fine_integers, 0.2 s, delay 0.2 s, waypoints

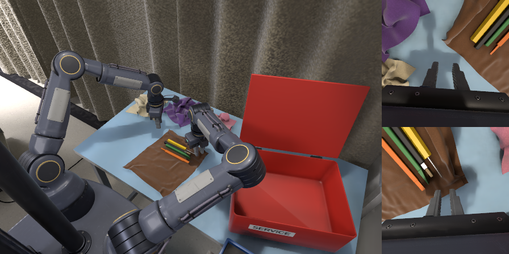R 505 -128 51, 0 0 -100, 88 -47 0, 16. L 539 114 62, 0 0 -100, -87 -49 0, 27. Base. Camera -55 -451 868, 58 38 -72, 55 -84 0
50546,-12849,5145,26937,16117,-66,1599,53933,11376,6241,27111,-15854,-12,2693,0,0,0

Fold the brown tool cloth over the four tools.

51879,-12698,5145,29071,11813,-20,1731,54034,10487,5841,29242,-11458,-45,2693,45,-1,0
